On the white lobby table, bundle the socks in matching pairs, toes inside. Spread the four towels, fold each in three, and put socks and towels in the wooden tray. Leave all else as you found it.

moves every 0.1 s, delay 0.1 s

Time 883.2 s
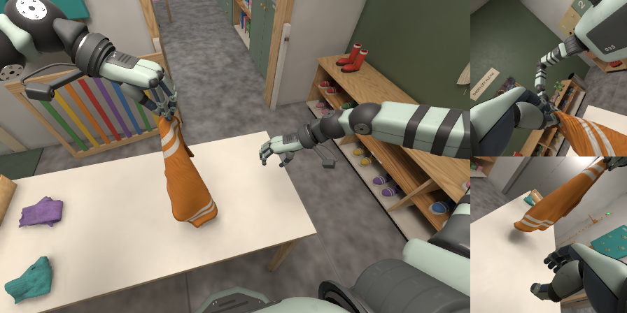C552 R529630342483598501402483510039t513513604i518565605m504565605r490566602e604557293 L468566323534594495407534512000t512466605i518457606m502458606r489462602e403532262 E485552

hold
hold
hold
hold
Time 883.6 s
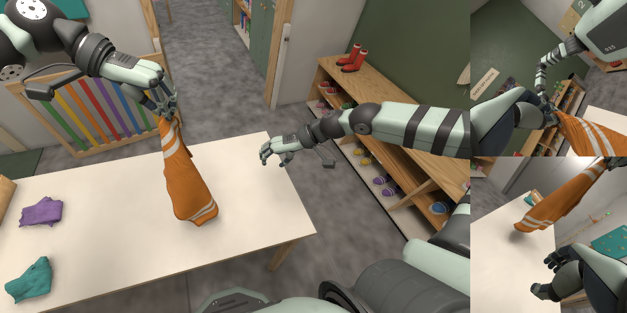C552 R529630342483598501402483510039t513513604i518565605m504565605r490566602e604557293 L468566323534594495407534512000t512466605i518457606m502458606r489462602e403532262 E485552

hold
hold
hold
hold
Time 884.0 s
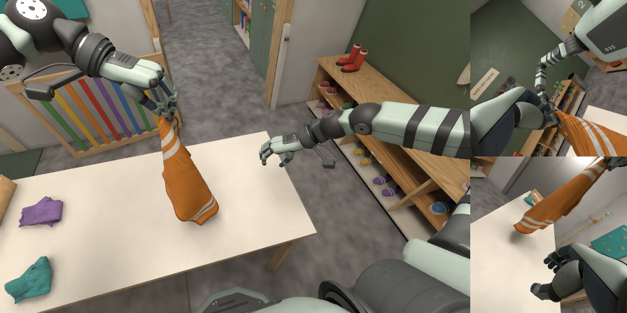C552 R529630342483598501402483510039t513513604i518565605m504565605r490566602e604557293 L468566323534594495407534512000t512466605i518457606m502458606r489462602e403532262 E485552

hold
hold
hold
hold
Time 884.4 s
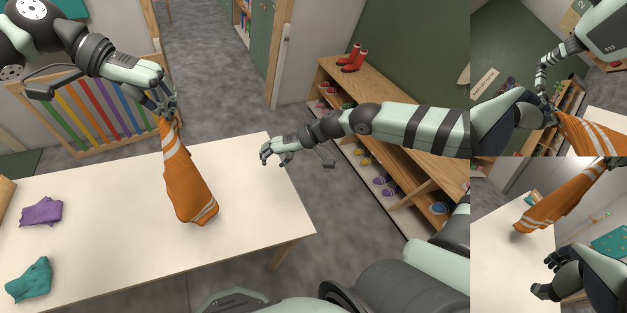C552 R529630342483598501402483510039t513513604i518565605m504565605r490566602e604557293 L468566323534594495407534512000t512466605i518457606m502458606r489462602e403532262 E485552

hold
hold
hold
hold
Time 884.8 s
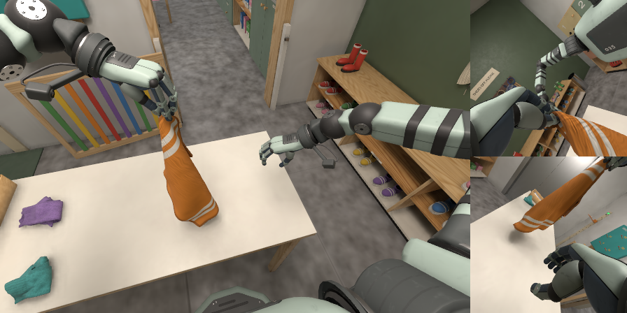C552 R529630342483598501402483510039t513513604i518565605m504565605r490566602e604557293 L468566323534594495407534512000t512466605i518457606m502458606r489462602e403532262 E485552

hold
hold
hold
hold
hold
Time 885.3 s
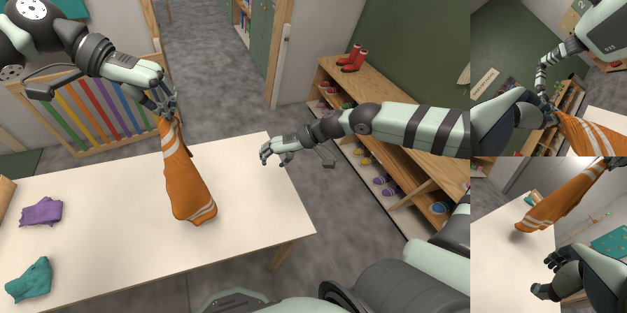C552 R529630342483598501402483510039t513513604i518565605m504565605r490566602e604557293 L468566323534594495407534512000t512466605i518457606m502458606r489462602e403532262 E485552

hold
hold
hold
hold
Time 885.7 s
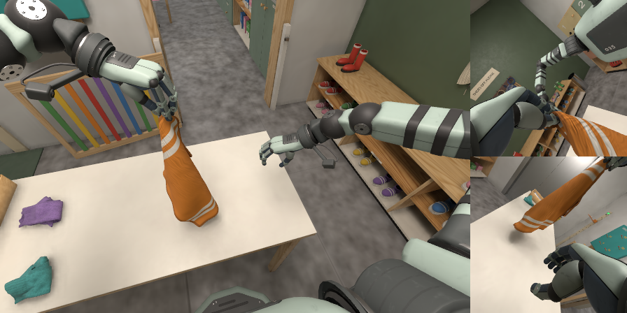C552 R529630342483598501402483510039t513513604i518565605m504565605r490566602e604557293 L468566323534594495407534512000t512466605i518457606m502458606r489462602e403532262 E485552

hold
hold
hold
hold
hold
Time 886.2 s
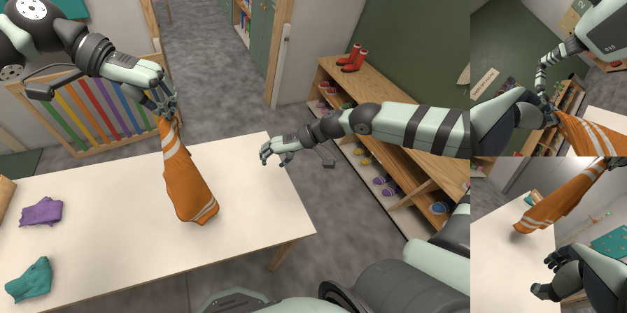C552 R529630342483598501402483510039t513513604i518565605m504565605r490566602e604557293 L468566323534594495407534512000t512466605i518457606m502458606r489462602e403532262 E485552

hold
Le496506501
hold
Le495508503
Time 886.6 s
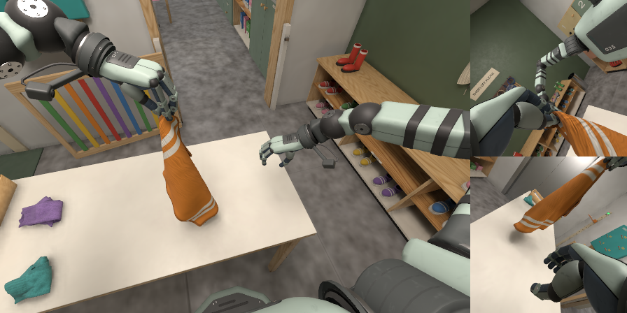C552 R529629342483598501402483510039t513513604i518565605m504565605r490566602e604557293 L468566323534594495407534512000t512466605i518457606m502458606r489462602e402533262 E485552

hold
Le497508505
hold
L499499498501501501500e501506506
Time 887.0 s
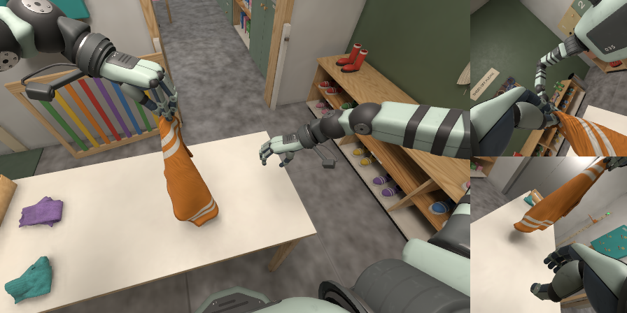C552 R529630342483598501402483510039t513513604i518565605m504565605r490566602e604557293 L468566323534594495407534512000t512466605i518457606m502458606r489462602e401535263 E485552

L499499497502506502500
L500499496503511503500
L500500496503513504500
L500500495504513504500
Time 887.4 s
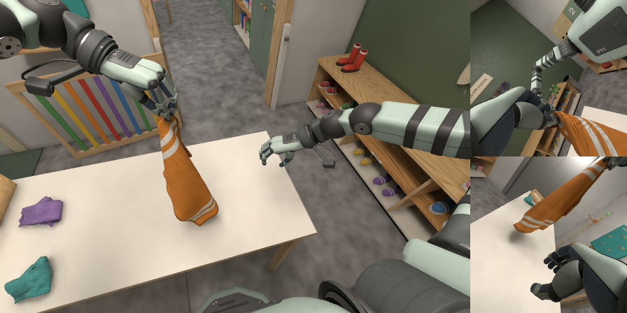C552 R529629342483598501402483510039t513513604i518565605m504565605r490566602e605557293 L468566323531595495408531523000t512466605i518457606m502458606r489462602e403535265 E485552

L500500495504513504500
L500499495503513504500
L499499496503513504500
L499500496504512504500
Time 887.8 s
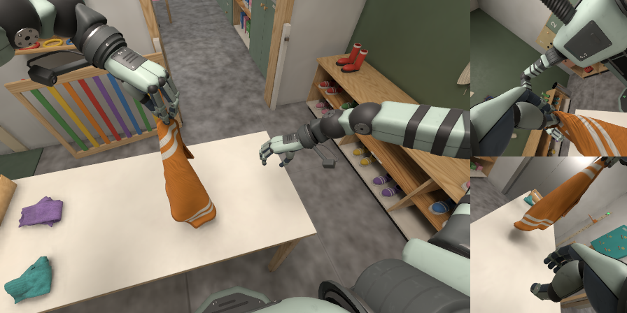C552 R529629342483598501402483510039t513513604i518565605m504565605r490566602e604557293 L467566321524597495412524542000t512466605i518457606m502458606r489462602e409531267 E485552

L500500495504513504500
L500500495503513504500
L500500495503513504500
L499500496503513503500
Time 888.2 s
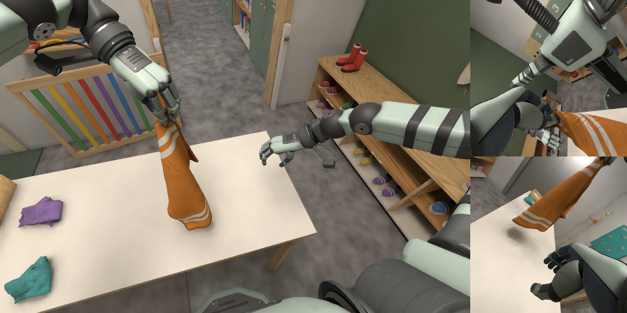C552 R529629342483598501402483510039t513513604i518565605m504565605r490566602e604557293 L467566320517598496422516561000t512466605i518457606m502458606r489462602e417527269 E485552

L499499496504513503500
L499499495504512504500
L500500495503512504500
L500500495503513504500
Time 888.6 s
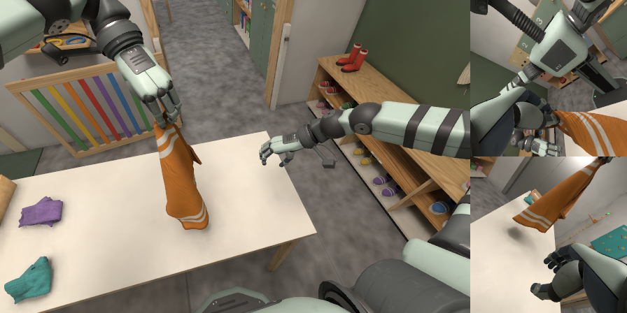C552 R529629342483598501402483510039t513513604i518565605m504565605r490566602e604557293 L467566319512599498432509573000t512466605i518457606m502458606r489462602e421525269 E485552

L500500495504513504500
L499500495504513504500
L499500495503513503500
L499499495503513503500
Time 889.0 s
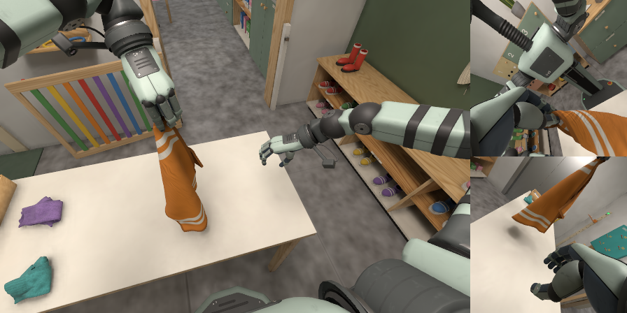C552 R529629342483598501402483510039t513513604i518565605m504565605r490566602e604557293 L467566318506600501447502585000t512465605i518457606m502458606r489462602e427523269 E485552

L499499495504513504500
L499500495504513504500
L500500495503513504500e516494498
L500500495503513504500
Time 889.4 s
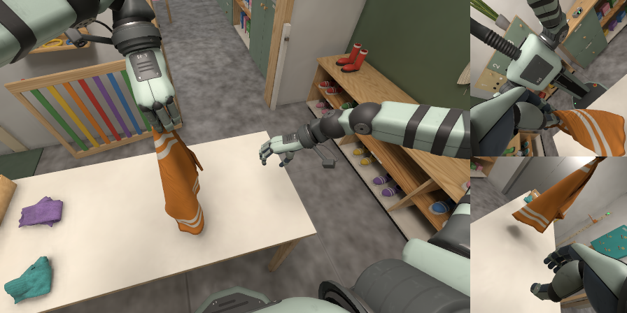C552 R529629342483598501402483510039t513513604i518565605m504565605r490566602e604557293 L467566317502600506464495593000t512465605i518457606m502458606r489462602e432521268 E485552

L499500495504513504500
L499500495504511503500
L499500496502507502500
hold
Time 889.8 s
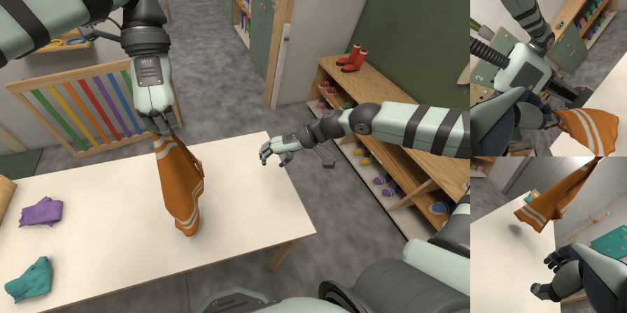C552 R529630342483598501402483510039t513513604i518565605m504565605r490566602e604557293 L467567315498599511481489598000t512465605i518457606m502458606r489462602e437518266 E485552

hold
hold
hold
hold
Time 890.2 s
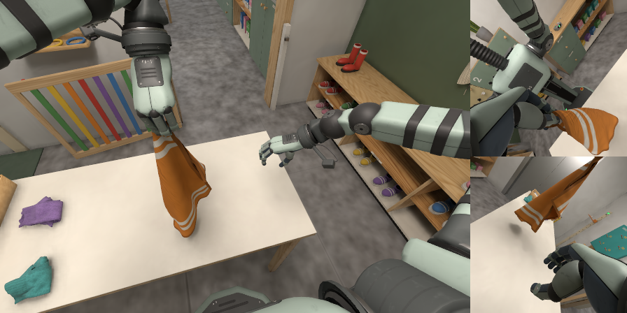C552 R529630342483598501402483510039t513513604i518565605m504565605r490566602e604557293 L467567315498599510482489598000t512465605i518457606m502458606r489462602e438517266 E485552

hold
hold
L499499498
hold
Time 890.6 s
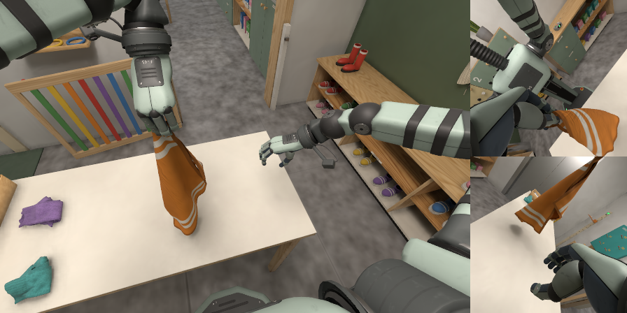C552 R529630342483598501402483510039t513513604i518565605m504565605r490566602e604557293 L467567315498599510482489598000t512465605i518457606m502458606r489462602e438517266 E485552

hold
hold
hold
hold
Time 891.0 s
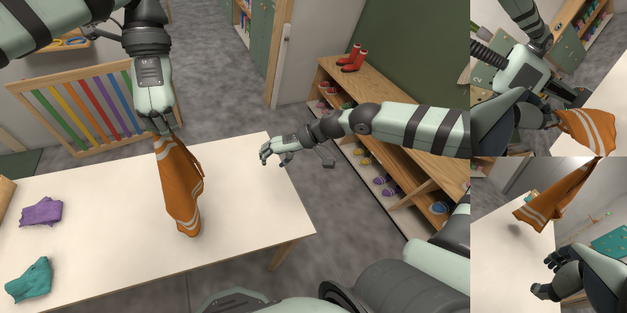C552 R529630342483598501402483510039t513513604i518565605m504565605r490566602e604557293 L467567315498599510482489598000t512465605i518457606m502458606r489462602e438517266 E485552

hold
hold
hold
hold
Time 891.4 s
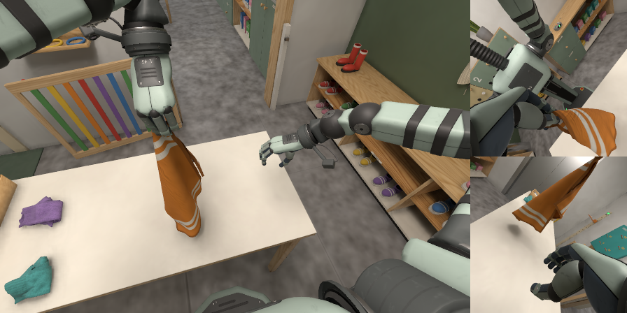C552 R529630342483598501402483510039t513513604i518565605m504565605r490566602e604557293 L467567315498599511482489598000t512465605i518457606m502458606r489462602e438517266 E485552

hold
hold
hold
hold
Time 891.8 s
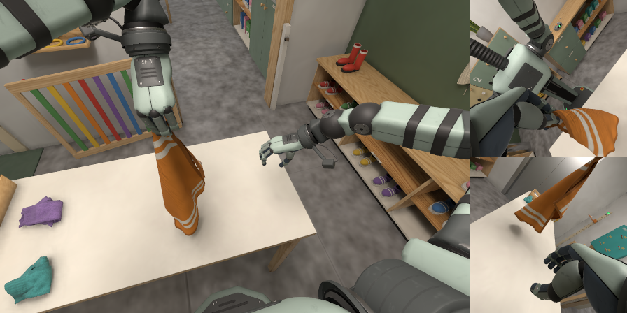C552 R529630342483598501402483510039t513513604i518565605m504565605r490566602e604557293 L467567315498599510482489598000t512465605i518457606m502458606r489462602e438517266 E485552

hold
hold
hold
hold
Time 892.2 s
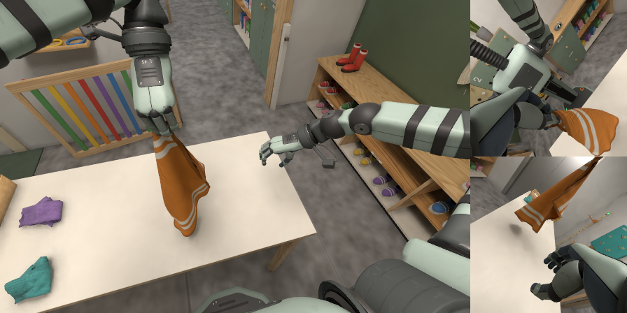C552 R529630342483598501402483510039t513513604i518565605m504565605r490566602e604557293 L467567315498599510482489598000t512465605i518457606m502458606r489462602e438517266 E485552

hold
R492500499494501502500t500501500i500499500m500499500r500499500
R485502500487503503500t500505500i500498500
R481503501484504503500t500501500i500499500
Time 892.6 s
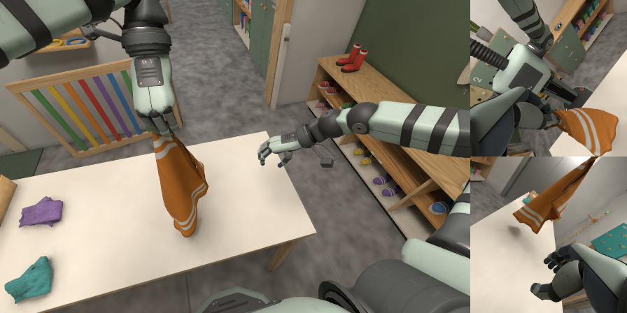C552 R527630342481598496402481512038t513514604i518565605m504565605r490565602e603557294 L467567315498599511482489598000t512465605i518457606m502458606r489462602e438517266 E485552

R480503501483504503500
R481502501484504503500
R482503500484504504500
R482503500484504504500
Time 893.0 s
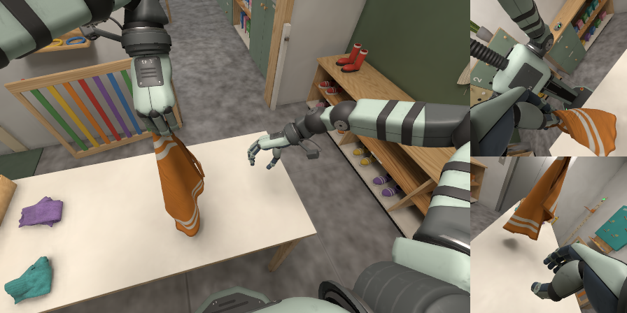C552 R519631342476593474404481522037t513515604i518564605m504564605r490565602e596559302 L467567315498599510482489598000t512465605i518457606m502458606r489462602e438517266 E485552

R482503501484504503500
R482503501484505503500
R481503500484505503500
R482503500484504504500
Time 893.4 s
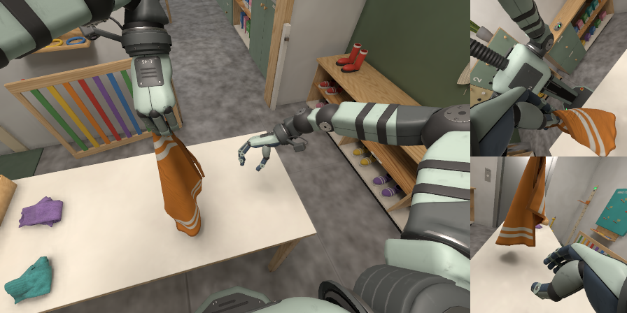C552 R511633342469583454407483533037t513515604i518564605m504564605r490565602e590564307 L467567315498599511482489598000t512465605i518457606m502458606r489462602e438517266 E485552

R482503500484504504500
R482504500484504503500
R482504500483504503500
R481504500484504504500
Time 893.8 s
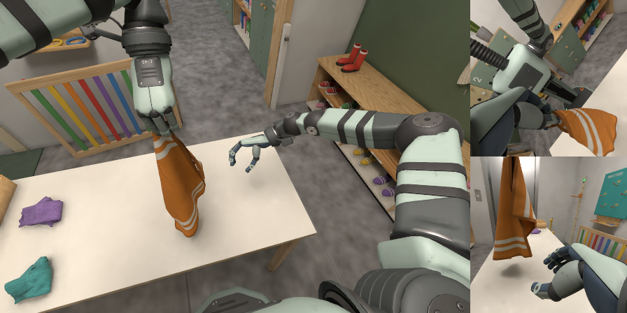C552 R502634342461566436410489543037t513515604i518564605m504564605r490565602e583573313 L467567315498599511482489598000t512465605i518457606m502458606r489462602e438517265 E485552

R482504500484504504500
R482504500484504503500
R482504499484504503500
R482504499484505503500
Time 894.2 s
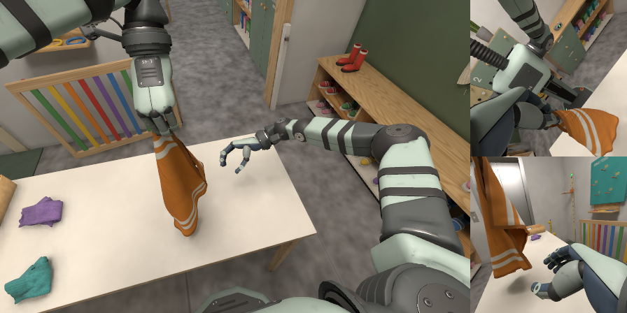C552 R496635343455549426413494549037t513515604i518564605m504564605r490565602e580580314 L467567315498599511482489598000t512465605i518457606m502458606r489462602e438517265 E485552

R482504498485504503500
R486504494491503502500
R489504488
R491504485
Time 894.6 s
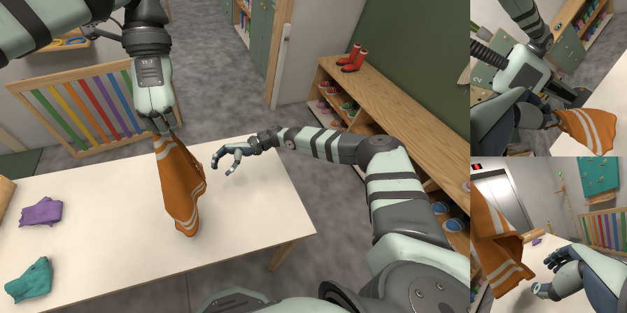C552 R489637341449534421416500554037t513515604i518564605m504564605r490565602e576589315 L467567315498599510482489598000t512465605i518457606m502458606r489462602e438517265 E485552

R491505484500500500500
R491505485
R492505487
R495503491
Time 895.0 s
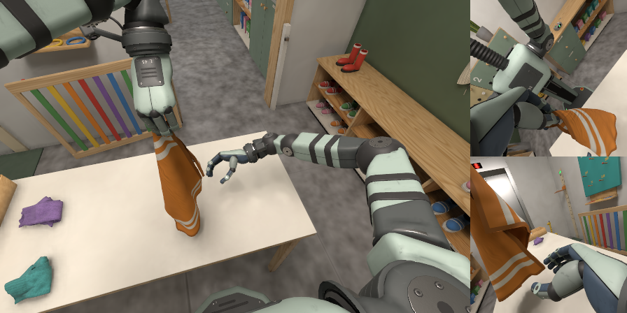C552 R485639335449534421416500554037t513515604i518564605m504564605r490565602e576590315 L467567315498599511482489598000t512465605i518457606m502458606r489462602e438517266 E485552

hold
hold
hold
hold
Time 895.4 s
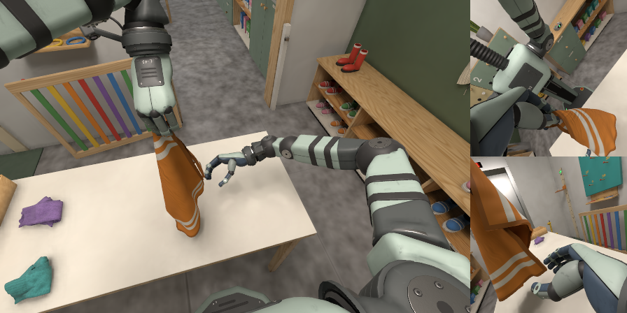C552 R485640334449534421416500554037t513515604i518564605m504564605r490565602e576590314 L467567315498599510482489598000t512465605i518457606m502458606r489462602e438517266 E485552

R499499499
hold
hold
hold
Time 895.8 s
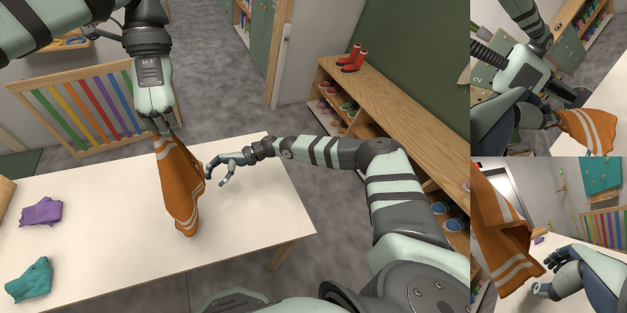C552 R485640334449534421416500554037t513515604i518564605m504564605r490565602e576590314 L467567315498599510482489598000t512465605i518457606m502458606r489462602e438517266 E485552

hold
hold
hold
hold
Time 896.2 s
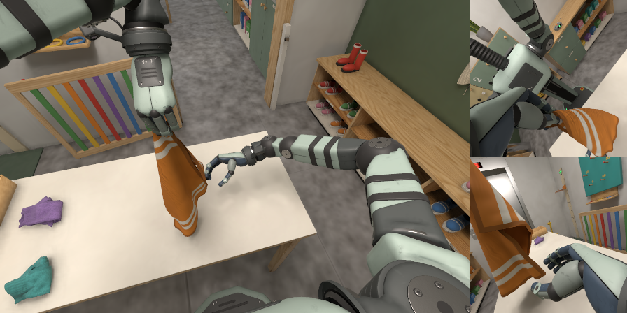C552 R484640334449534421416500554037t513515604i518564605m504564605r490565602e576590314 L467567315498599510482489598000t512465605i518457606m502458606r489462602e438517266 E485552

R497500499500497500500t500498500i500502500m500502500r500502500
R494500500500493500500t500495500i500504500m500504500r500504500
R491500501500492500500t500496500i500504500
R491500501500492500500
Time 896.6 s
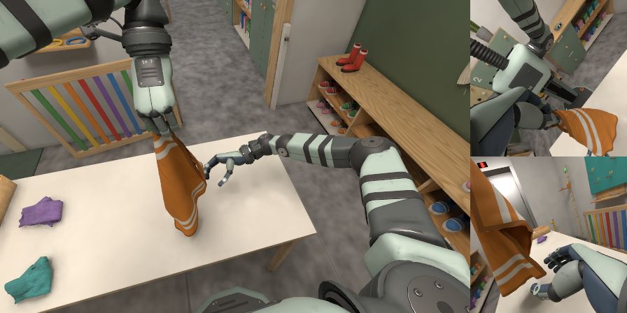C552 R483640334454534418413500549042t513512604i518567605m504567605r490567602e573590316 L467567315498599511482489598000t512465605i518457606m502458606r489462602e438517266 E485552

R492501500501492500500
R493501499501493500500
R494501494500496500500
R495503489
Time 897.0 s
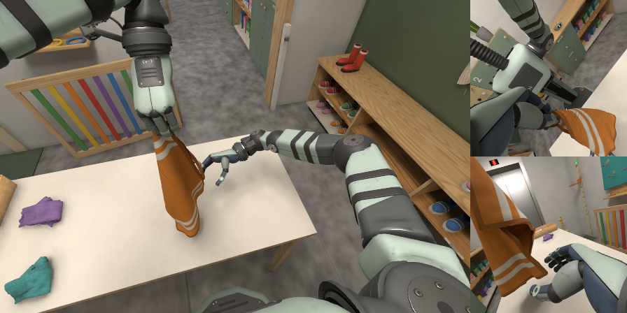C552 R480641335463534414408500539045t512511604i518568605m504568605r490569602e565591318 L467567315498599510482489598000t512465605i518457606m502458606r489462602e439517265 E485552

R496504487
R496504487
R496504487
R496503488
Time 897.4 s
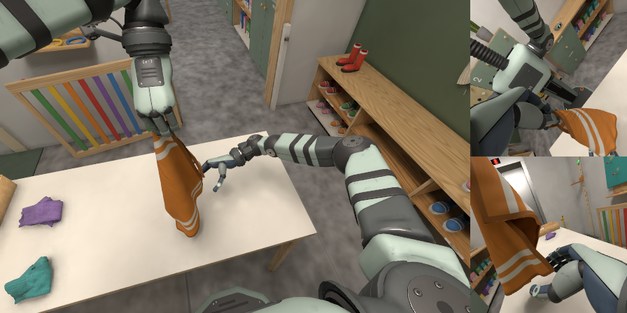C552 R478643329463534413408500539045t512511604i518568605m504568605r490569602e565592318 L467567315498599511482489598000t512465605i518457606m502458606r489462602e438517265 E485552

R497502492
R499500496
hold
hold
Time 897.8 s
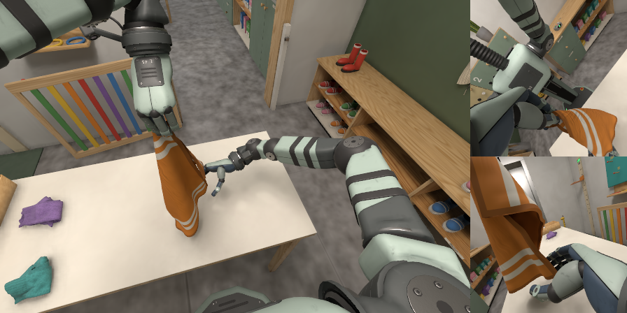C552 R478644327463534413408500539045t512511604i518568605m504568605r490569602e566592317 L467567315498599511482489598000t512465605i518457606m502458606r489462602e439517265 E485552

hold
hold
hold
hold
hold
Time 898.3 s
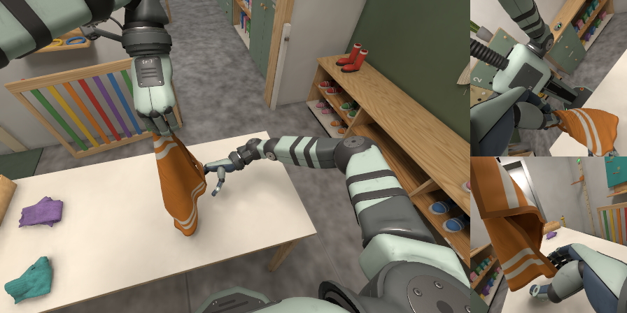C552 R478644327463534413408500539045t512511604i518568605m504568605r490569602e566592317 L467567315498599510482489598000t512465605i518457606m502458606r489462602e438517265 E485552

hold
hold
hold
hold
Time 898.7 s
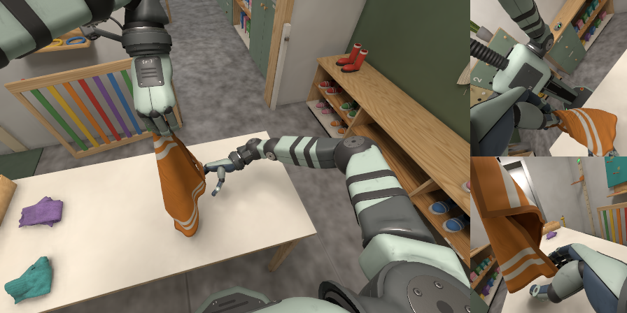C552 R478644327463534413408500539045t512511604i518568605m504568605r490569602e566592317 L467567315498599510482489598000t512465605i518457606m502458606r489462602e438517265 E485552

hold
hold
hold
hold
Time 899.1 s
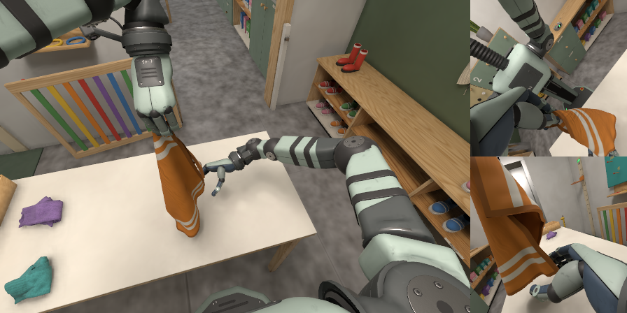C552 R478644327463534413408500539045t512511604i518568605m504568605r490569602e566592317 L467567315498599510482489598000t512465605i518457606m502458606r489462602e438517265 E485552

hold
hold
hold
R500498500t500504500i500497500m500497500r500497500
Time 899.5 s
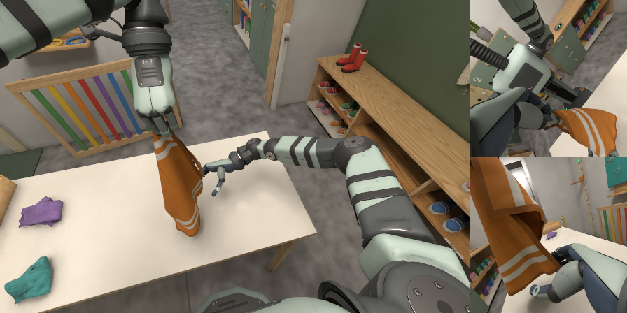C552 R478644327463534413408500539045t512511604i518568605m504568605r490569602e566592317 L467567315498599510482489598000t512465605i518457606m502458606r489462602e438517265 E485552

R500496501t500506500i500495500m500495500r500495500
R500494502i500495500
R500494503t500505500i500495500m500495500r500495500
R500495503i500495500m500495500r500495500
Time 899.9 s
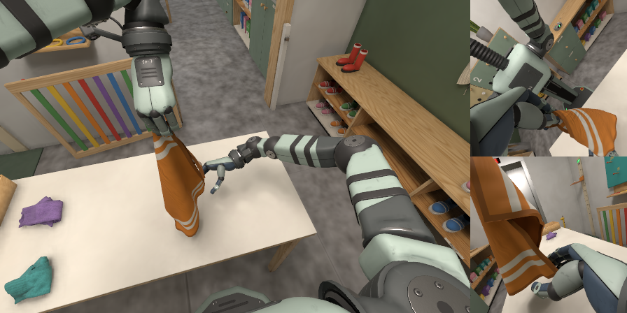C552 R478642328463534413408500539035t513516604i518564605m504564605r490564602e566591317 L467567315498599510482489598000t512465605i518457606m502458606r489462602e438517265 E485552

R500495502t500503500i500495500m500495500r500495500
Rt500503500i500495500m500495500r500495500
Rt500503500i500495500m500495500r500495500
Rt500504500i500495500m500495500r500495500
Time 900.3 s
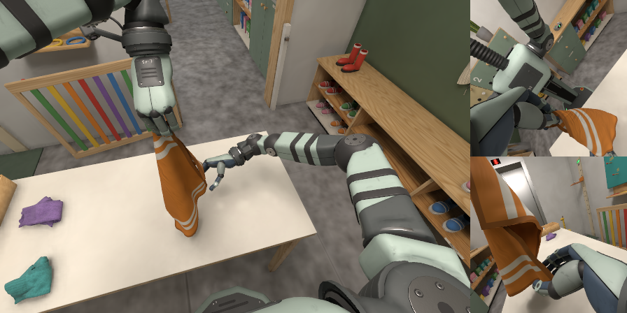C552 R478641330463534413408500539026t513519604i518558605m504558605r490558602e565590318 L467567315498599510482489598000t512465605i518457606m502458606r489462602e439517265 E485552

Rt500504500i500495500m500495500r500495500
Rt500504500i500495500m500495500r500495500
Rt500504500i500495500m500495500r500495500
Rt500504500i500495500m500495500r500495500
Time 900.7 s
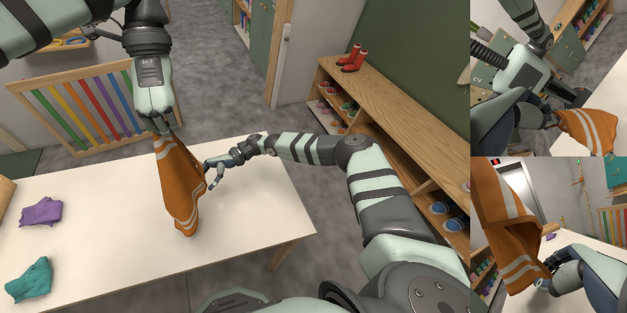C552 R478641330463534413408500539014t513524604i518551605m504551605r490551602e565591318 L467567315498599510482489598000t512465605i518457606m502458606r489462602e438517265 E485552

R500499499t500504500i500495500m500495500r500495500
Rt500504500i500495500m500495500r500495500
Rt500504500i500494500m500495500r500495500
Rt500504500i500494500m500495500r500495500
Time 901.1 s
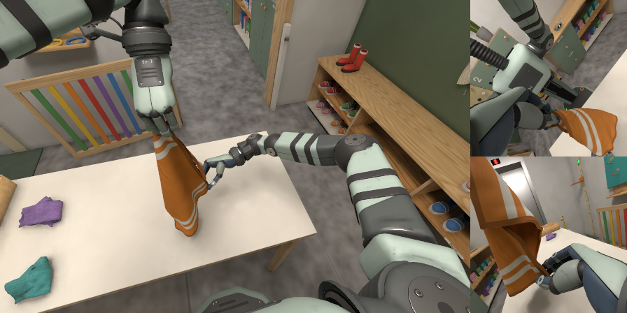C552 R478641330463534413408500539005t513528604i518546606m504546605r490546602e566591318 L467567315498599510482489598000t512465605i518457606m502458606r489462602e438517265 E485552

Rt500505500i500494499m500495500r500495500
Rt500505500i500494498m500495500r500495500
Rt500507500m500495500r500496500
Rt500507498m500498498
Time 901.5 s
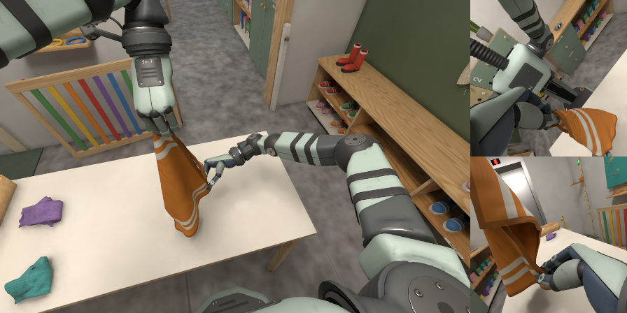C552 R478641330463534413408500539000t513529605i518542606m504541606r489540602e566590318 L467567315498599510482489598000t512465605i518457606m502458606r489462602e438517265 E485552

Rt502519493i498489495m500494496
Rt503530486i497483491m501490494
Rt504533483i497480489m501489494
Ri497480490m502490495
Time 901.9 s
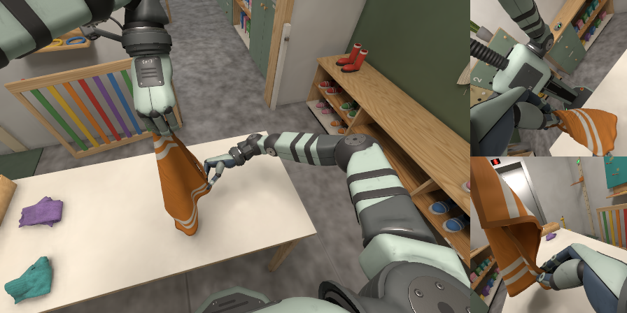C552 R478641330463534413408500539000t513531605i518541605m503539605r490538602e566590318 L467567315498599510482489598000t512465605i518457606m502458606r489462602e438517265 E485552

hold
hold
hold
Rt504533483
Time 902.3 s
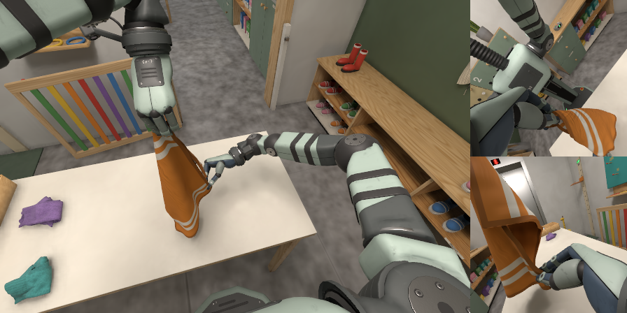C552 R478641330463534413408500539000t513531605i518540605m503538605r490538602e566590318 L467567315498599510482489598000t512465605i518457606m502458606r489462602e438517265 E485552

hold
hold
hold
hold
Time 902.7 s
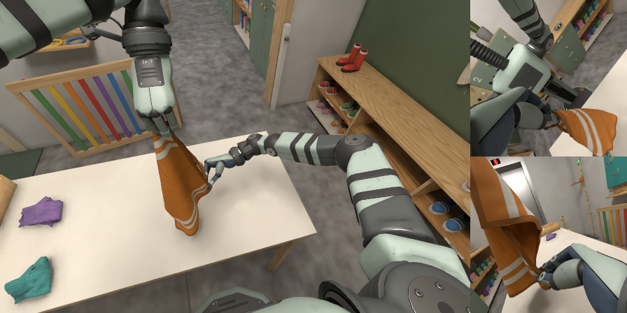C552 R478641330463534413408500539000t513531605i518540605m503538605r490538602e566590318 L467567315498599510482489598000t512465605i518457606m502458606r489462602e438517265 E485552

hold
hold
hold
hold
hold
